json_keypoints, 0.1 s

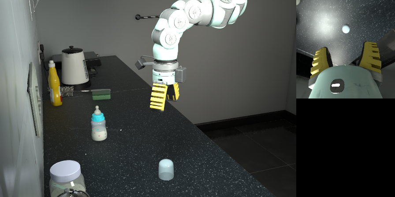R 290 263 240, 1 0 -100, 0 -100 0, 71. Camera -65 1035 552, 44 -83 -33, -89 -46 -3
{"arm": {"points": [289.1, 262.6, 359.5, 289.9, 308.6, 239.8, 290.2, 217.7, 239.3]}}

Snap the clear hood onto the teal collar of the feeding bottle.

{"arm": {"points": [288.9, 262.5, 338.5, 290.0, 308.2, 218.8, 290.1, 218.1, 218.3]}}
